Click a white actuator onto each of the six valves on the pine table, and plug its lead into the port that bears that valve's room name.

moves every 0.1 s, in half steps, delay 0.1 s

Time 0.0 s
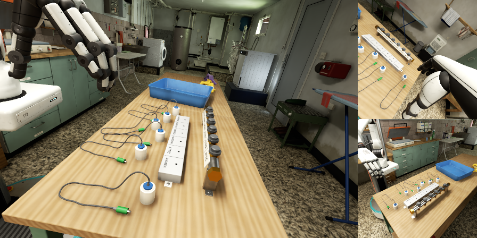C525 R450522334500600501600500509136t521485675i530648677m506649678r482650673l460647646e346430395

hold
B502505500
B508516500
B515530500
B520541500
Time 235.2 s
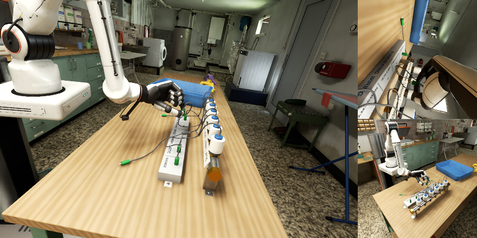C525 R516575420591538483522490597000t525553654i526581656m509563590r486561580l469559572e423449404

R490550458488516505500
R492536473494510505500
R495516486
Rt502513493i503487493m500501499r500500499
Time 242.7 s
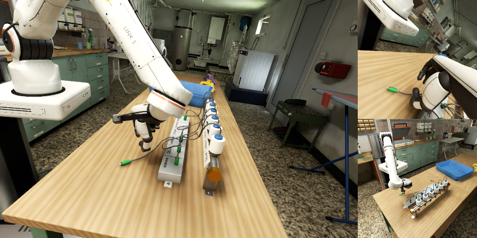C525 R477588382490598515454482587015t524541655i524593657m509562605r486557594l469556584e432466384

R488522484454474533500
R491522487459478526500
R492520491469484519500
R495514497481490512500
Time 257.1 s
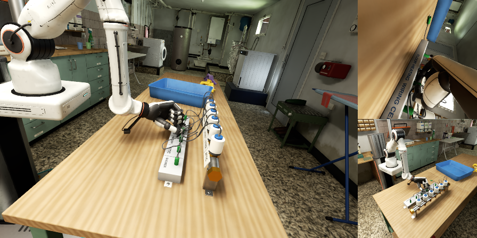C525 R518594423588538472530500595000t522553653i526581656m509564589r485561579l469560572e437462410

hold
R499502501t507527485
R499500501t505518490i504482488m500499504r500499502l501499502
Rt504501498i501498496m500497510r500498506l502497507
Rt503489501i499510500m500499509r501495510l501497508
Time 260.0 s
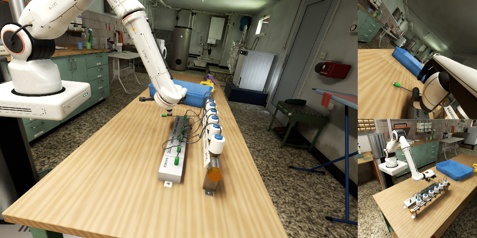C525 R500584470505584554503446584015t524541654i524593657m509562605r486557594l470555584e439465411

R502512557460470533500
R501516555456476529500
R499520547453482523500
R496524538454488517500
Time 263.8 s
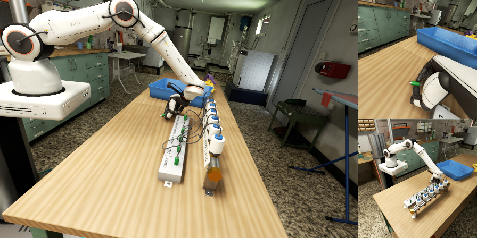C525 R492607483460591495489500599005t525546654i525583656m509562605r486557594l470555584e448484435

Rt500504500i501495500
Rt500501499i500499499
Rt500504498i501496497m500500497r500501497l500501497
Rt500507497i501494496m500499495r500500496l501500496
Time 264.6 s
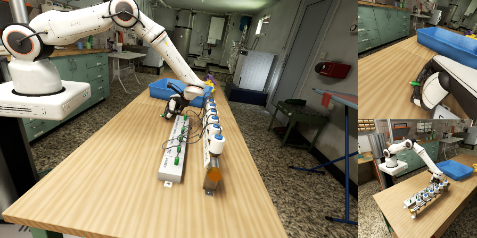C525 R492607483460591495489500599000t525549653i526579656m509562600r486557589l470556580e449484435

Rt501508497m500500496r499501496l500501497
Rm500500496r499501496l500501497
hold
R497494497m500501496r500501497l500501497
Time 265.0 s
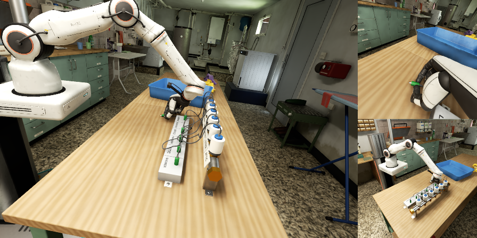C525 R492607483460591495489500599000t525549654i526579656m510562594r486558584l470558576e449484435

R497490497
R499482499t500507498i501493497m500501497r500502498l500501498
R499476499t500504499i501496498m500502498r499502498
R499468499t500503499i501497498m500501499
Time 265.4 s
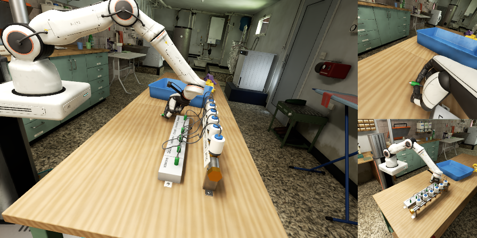C525 R492605483459591496489500599000t525549654i526579656m510563590r486559581l469559573e448482435

R499466499m500500501r500502500
R499478499r500501500l501500501
hold
hold
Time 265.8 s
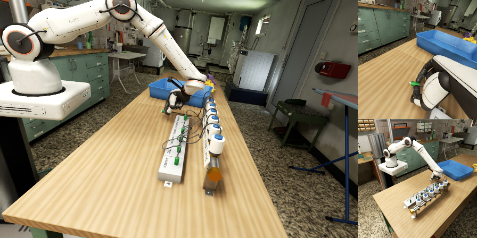C525 R492599483460591496489500599001t525549654i526580656m510563590r486561580l469559573e446479435

R503474497506502495500t501504498i501495498
R510444494515502490500t501507497i501493497
R519418486527504482500t501509497i501491496
R523410477535506474500
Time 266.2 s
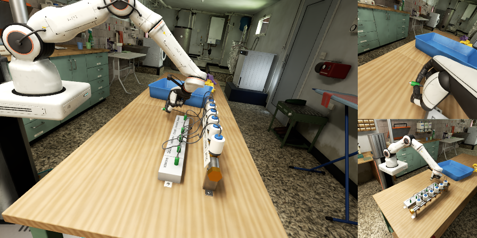C525 R494592483465594503490493599001t525549654i526579656m510563590r486561580l469559573e443471431

R524412470541512468500t501511496i502490495m500501499
R522420464546514464500t501512494i502488493l500500499
R521436460543518461500t502514493i503487492
R522448459538522458500t502516492i503485491
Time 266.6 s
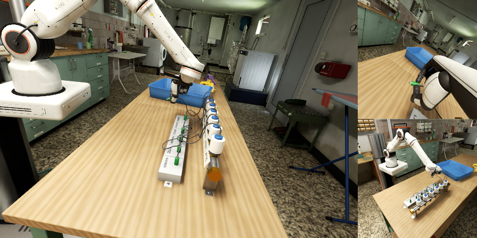C525 R501574478491594534493465593000t525550654i526579656m510564589r486561580l469559572e433457419

R519460459532526455500t502517492i503484491r500501499
R517470458527528455500
R515476457521532452500t502518492i503483491
R515484457513534451500
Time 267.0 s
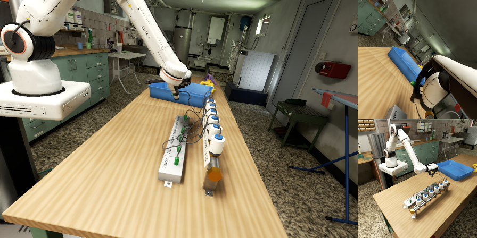C525 R508564470531580552496447584000t525550654i526579656m510564589r486561579l469559572e426450412

R514494455501536451500
R514502455491538451500t504518490
R514510455483538454500
R511520455476536458500t508518490
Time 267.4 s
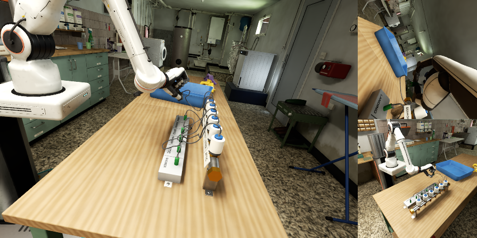C525 R513562462565564541499447585000t522551655i537575655m510564589r486561579l469559572e422447411

R508534455467534463500
R505548455458532468500i493486491
R504564459457528476500
R499572463461522486500
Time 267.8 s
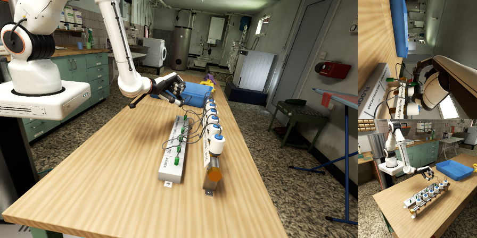C525 R516569450588547508509467594000t522551654i534576656m510564589r486561579l469559572e423448413

R496564474473514494500t507519490i503485491
R495546486483508499500
R496524496t503517491i502487492
R497506500t503518491i499484490
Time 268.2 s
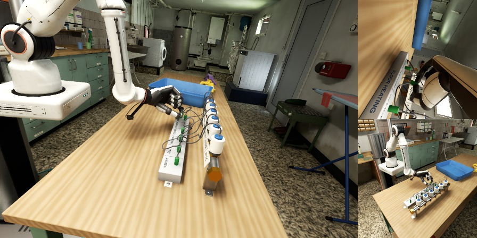C525 R516582443591541488518487597000t527551655i530578657m510564589r486561579l469559572e430454416

Rt504517491i500485491
Rt503513494i500490494m500500499r499501499
Rt502509496i496492495l500501499
hold
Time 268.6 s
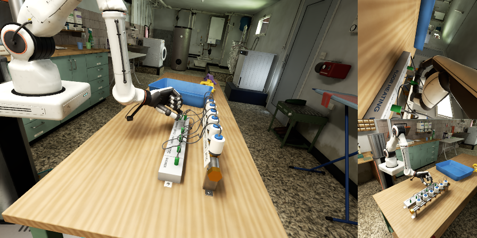C525 R516583443590541488519488598000t527550655i529578657m510564589r485562579l469560572e431455417

Ri500493496l501500500
Ri500494497
hold
hold
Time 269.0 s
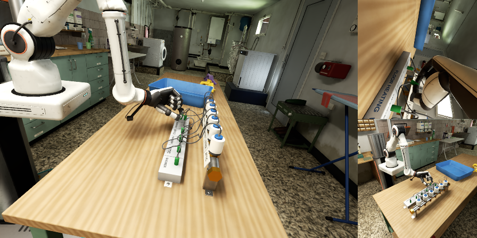C525 R516583443590541488519488598000t527550655i526578657m510564588r485562579l468560571e431455417

hold
hold
hold
R506504497492500500500
R516508497485500498500
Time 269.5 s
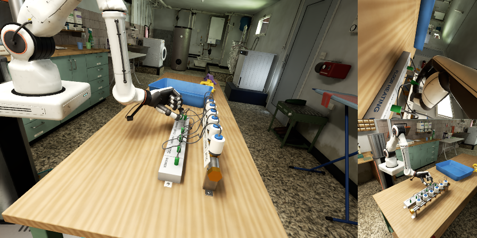C525 R516583443590541488519488598000t527550655i526578657m510564588r485562579l469560571e431455417

R521512497482500498500
R520516495480500499500t501511495i502492496m500500501r500499500
R513518496486500499500t501513494i502490495
R504520499493500501500t501514493i502488494
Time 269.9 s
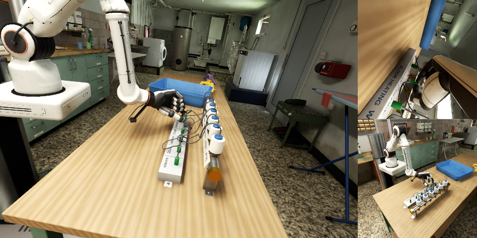C525 R521586442591537482518502598000t527550655i526578657m510564589r485561579l469560571e433457419

R499510499i502489494
R499502499t501509496i501493497m500500499r500501499
Rr500501500
hold
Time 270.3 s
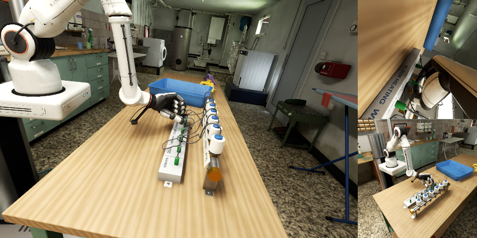C525 R522589441591537481518504598000t527550655i526578657m510564589r486562579l469560571e434458419

Rt501509495
hold
hold
R497500500
hold
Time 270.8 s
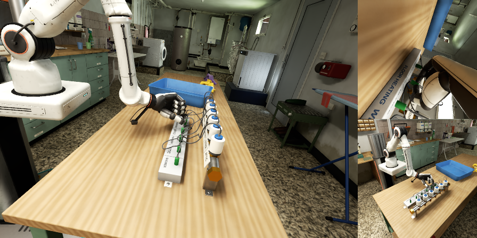C525 R522589441591537481518504598000t526550655i526578657m510564588r486562579l469560572e434458419

R499504501
R496508501
R493508501
R489506502i501492496m500500501
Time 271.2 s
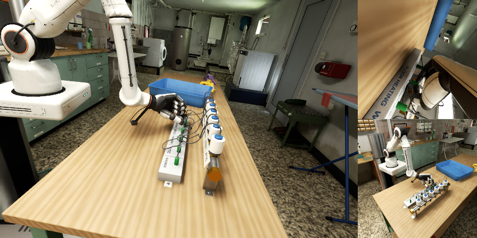C525 R521590442591537481518504598000t526550655i526578657m510564588r486562579l469560572e435459419

R491506502t502512494i502491495
Rt502513493i502489494
Rt503515493i503487493
R496502498t503517491i503485491
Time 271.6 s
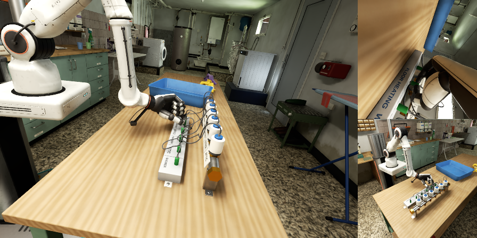C525 R520590442591537482518504598000t526550655i526578657m510564589r486562579l469560572e435459420

Rt503518490i503484490
hold
hold
R497502497501500499500t504526485i505477485r500499500l501499501
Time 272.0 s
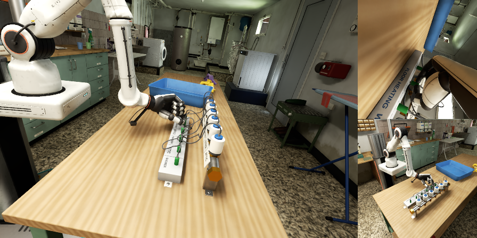C525 R520590442591537482518504598000t526551655i526578657m510564589r486562579l469560572e435459420

R497504497504500499500t505528483i506475483
R496508498t505529483i506473482
R496512498
R496516498
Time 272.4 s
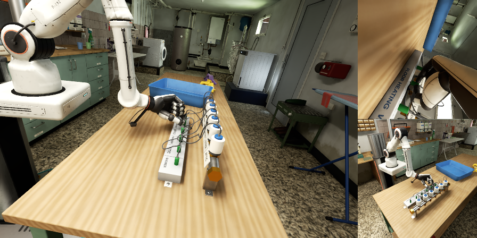C525 R520591442591537482518502598000t525551655i526578657m510564589r486561580l469559572e436460419

R496520498
R497518500l500501500
R496520498
R497524497t504529483i506473481
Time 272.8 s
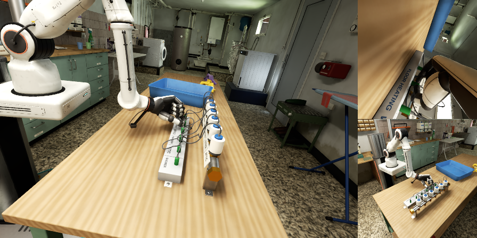C525 R520592442592536482518502598000t525551655i526578657m510564589r486561580l469559572e437462419

R497526497500502503500
hold
hold
R499514499
